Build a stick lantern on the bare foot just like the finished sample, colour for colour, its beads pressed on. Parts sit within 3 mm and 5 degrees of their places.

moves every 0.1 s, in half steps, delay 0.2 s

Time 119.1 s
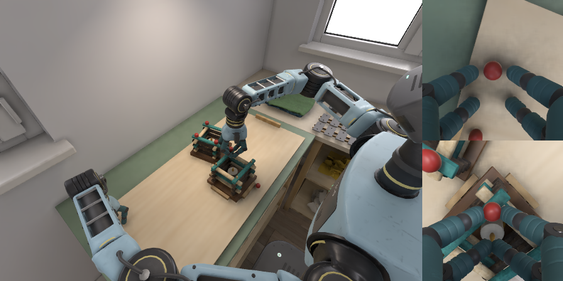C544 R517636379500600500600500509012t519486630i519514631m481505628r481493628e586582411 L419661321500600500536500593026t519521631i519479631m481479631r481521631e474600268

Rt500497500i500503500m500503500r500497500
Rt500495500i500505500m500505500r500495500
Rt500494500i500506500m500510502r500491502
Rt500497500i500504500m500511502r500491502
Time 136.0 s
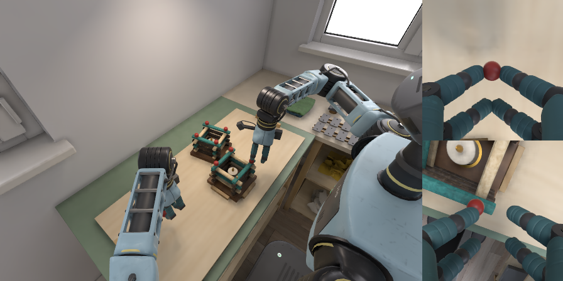C544 R540633372497600499529502596025t518480629i519521631m481521631r481479631e602586418 L468643328499600500426499567012t518513630i519485631m481493628r481506627e475591252

R508476508 L622468563
R519468519t501500502e514478499 L625468562
R540468538 L627466560500498498500
R566476564t500501499 L627466560
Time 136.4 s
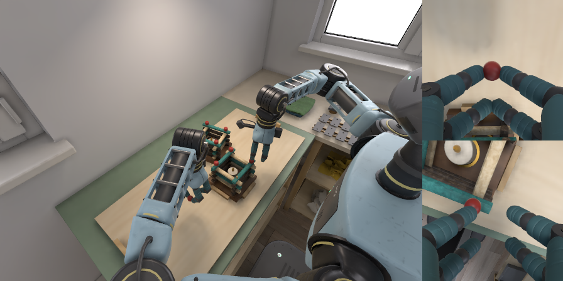C544 R540632373499600499529502596027t518478632i519521631m481521631r481479631e603586418 L487638338499600500424500566012t518513630i519485631m481493628r481506627e475587263

R589486589t500501498 L625468560500496500500
R600490604 L619470559
R602492606 L607472552
R589492591 L588478541
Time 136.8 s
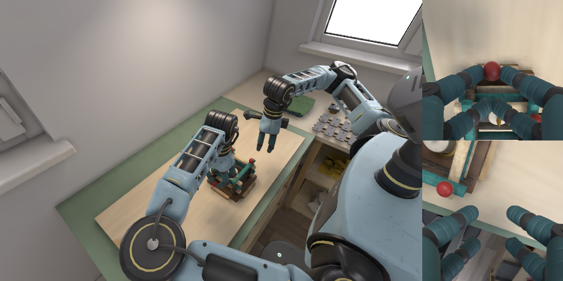C544 R546628380499600500529501596026t519479632i519521631m481521631r481479631e614585420 L504634347500600500424500565012t518513630i519485631m481493628r481506627e477584278

R568494568 L564484528502500498500
R544496543 L539490516
R523498521 L520494507
hold
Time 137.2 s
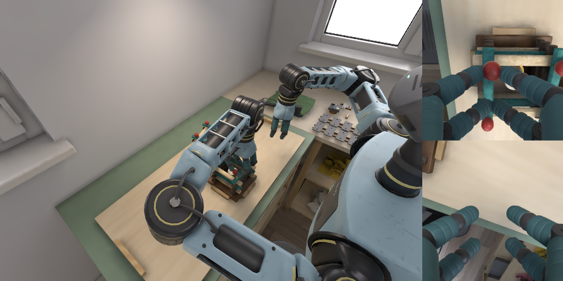C544 R562627397499600499529501596026t519479631i519521631m481521631r481479631e634589419 L521629356499600499423500564012t518513630i519485631m481493628r481506627e483580291

hold
hold
hold
hold
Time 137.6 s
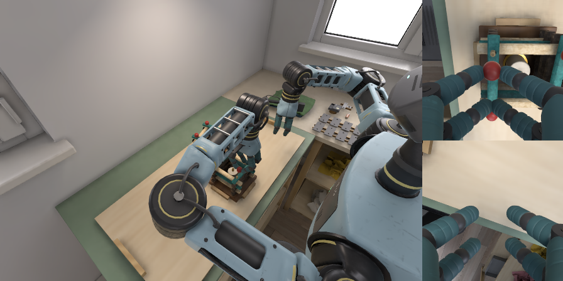C544 R565627400500600500529500596026t519479631i519521631m481521631r481479631e637590418 L524629357500600500423500564012t518513630i519485631m481493628r481506627e484580292

hold
R498498496 L498500496
Lt500491497i500517493
R498498496 L498500494
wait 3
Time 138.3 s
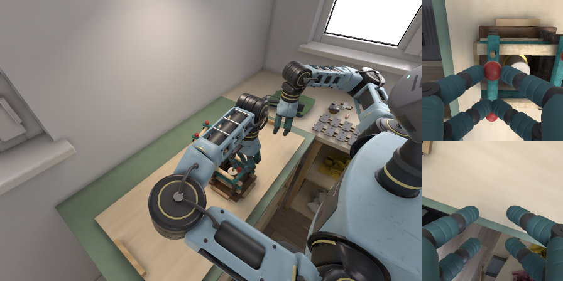C544 R565627400500600500529500596026t519479631i519521631m481521631r481479631e637590418 L523629357500600500423500564012t518514631i519486631m481493628r481506627e484580292

L496508494
L494516492
L493522490
L494524492
L496524494
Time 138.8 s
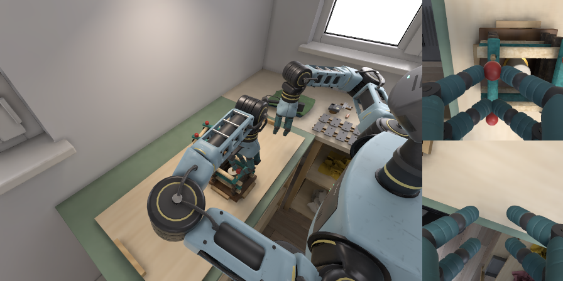C544 R565627400500600500529500596026t519479631i519521631m481521631r481479631e637590418 L523630356500600500423500564012t518514631i519486631m481493628r481506627e483581291

L498522496
L500518498
L500514498
L500510498
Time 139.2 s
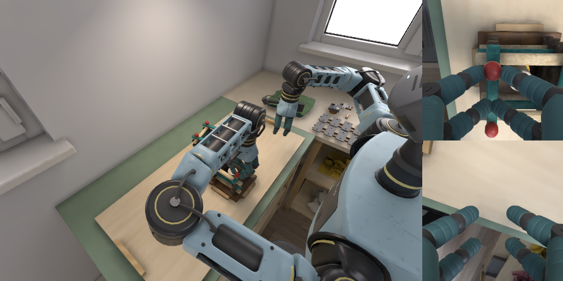C544 R565627400500600500529500596026t519479631i519521631m481521631r481479631e637590418 L522634356500600500423500564012t518514631i519486631m481493628r481506627e482582291

hold
hold
hold
Lt500492497i500512495m500504498r500496498
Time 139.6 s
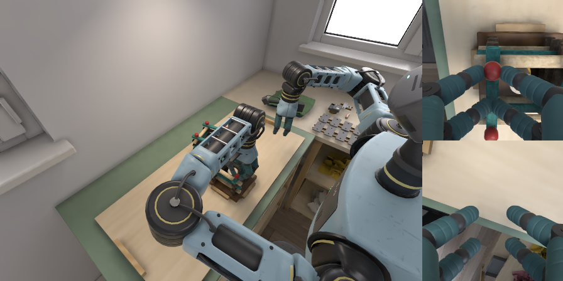C544 R565627400500600500529500596026t519479631i519521631m481521631r481479631e637590418 L522636356500600500423500564012t518514631i519486631m481493628r481506627e482583291

Lt500497499i500504498m500501499r500499499
Lt500501500i500499500m500499500r500501500
Lt500503500i500497500m500497500r500503500
Lt500505500i500495500m500495500r500505500
Lt500507500i500494500m500491502r500510502
Lt500504500i500497500m500491503r500510503
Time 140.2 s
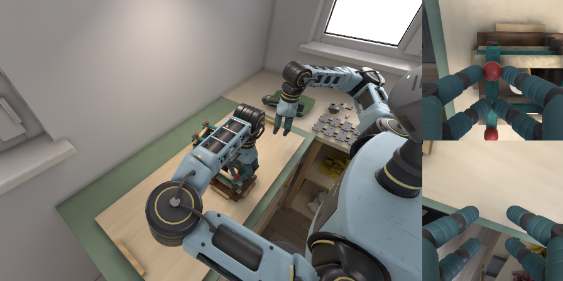C544 R565627400500600500529500596026t519479631i519521631m481521631r481479631e637590418 L522636356500600500423500564017t518516631i519483631m481491628r481508628e482583291

Lm500492503r500509503
L500496498
L500486498m500497501
L502474496m500498500r500502500
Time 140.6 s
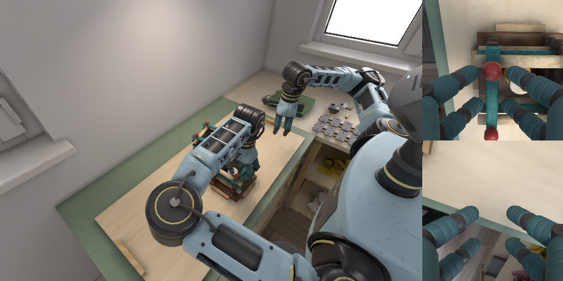C544 R565627400500600500529500596026t519479631i519521631m481521631r481479631e637590418 L522636356500600500423500564026t518521631i519479631m481482631r481518630e482583291

L511466489
L519466479r500501500
L524484475
L524504475
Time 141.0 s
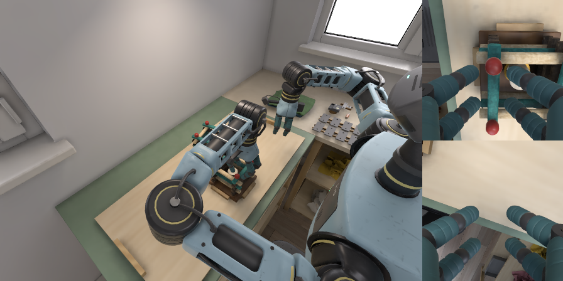C544 R565627400500600500529500596026t519479631i519521631m481521631r481479631e637590418 L523632355500600500423500564026t518521631i519479631m481479631r481520631e482582291

L515520483
L509528490
L502530494
L502534496
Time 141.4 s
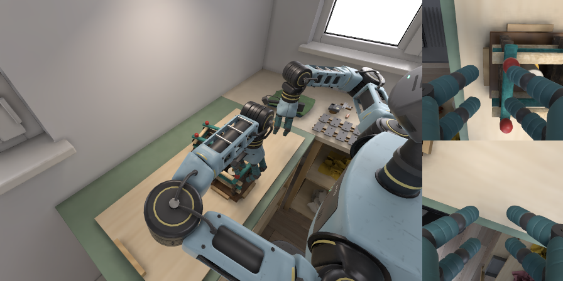C544 R565627400500600500529500596026t519479631i519521631m481521631r481479631e637590418 L526632352499600500423499564026t518521631i519479631m481479631r481521631e482581290

L502532496t500500501
L502528496t500500502
L502516496
L500500494t500500503
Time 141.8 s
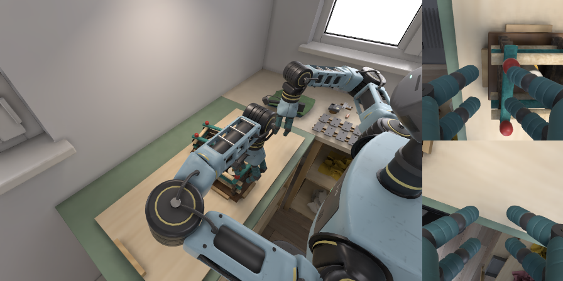C544 R565627400500600500529500596026t519479631i519521631m481521631r481479631e637589418 L526633352497600501423497564026t519521629i519479631m481479631r481521631e482581290

L498484494
L493470488t500500503
L474468470
L451472449t500500499
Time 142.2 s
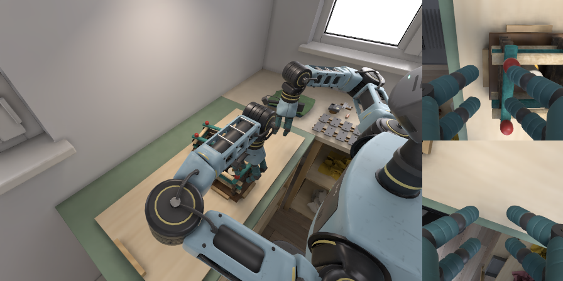C544 R565627400500600500529500596026t519479631i519521631m481521631r481479631e637590418 L526632352498600500423498564026t518521632i519479631m481479631r481521631e482581290

L422482423
L402490404e465508374
L390492391
L387494387
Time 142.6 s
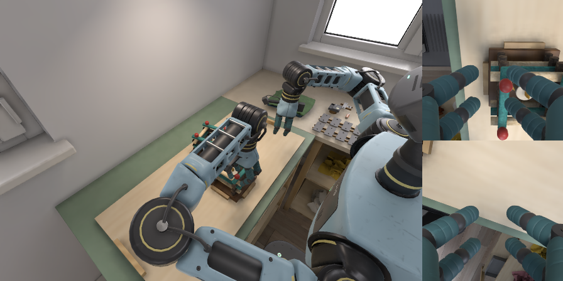C544 R565626400500600500529500596026t519479631i519521631m481521631r481479631e637590418 L518628344500600501423500564026t518521631i519479631m481479631r481521631e479581282

L390494391
L398496400
L419496419
L443498443
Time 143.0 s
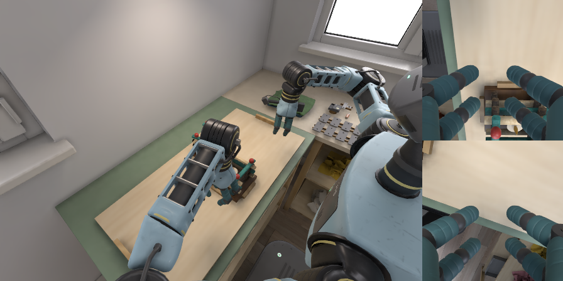C544 R565626400500600500529500596026t519479631i519521631m481521631r481479631e637590418 L501627327500600501423500564026t518521631i519479631m481479631r481521631e475584258

L468498466
hold
hold
hold
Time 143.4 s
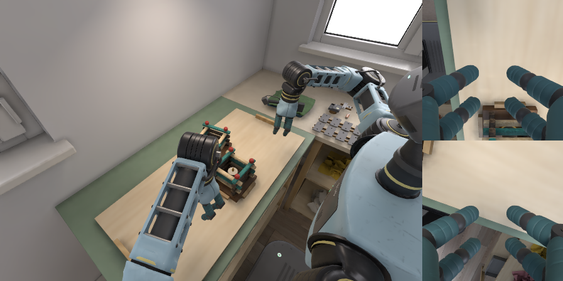C544 R565626400500600500529500596026t519479631i519521631m481521631r481479631e637590418 L492627319500600501423500564026t518521631i519479631m481479631r481521631e477586245

hold
hold
hold
hold
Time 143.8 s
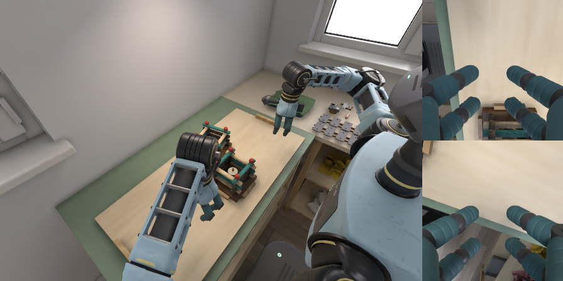C544 R565627400500600500529500596026t519479631i519521631m481521631r481479631e637590418 L491627318500600500423500564026t518521631i519479631m481479631r481521631e477587244

L502500500
hold
hold
hold
